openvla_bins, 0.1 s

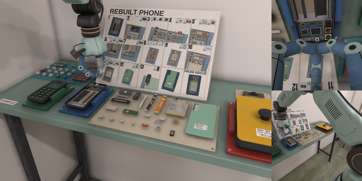R -141 -50 806, 3 87 49, -55 -39 73, 0, tips 0 -9 133, 6 3 134, -7 3 134. Camera 397, -2 -88 -48

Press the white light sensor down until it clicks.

128 128 128 128 128 128 0 128 128 128 128 128 128 128 128 128
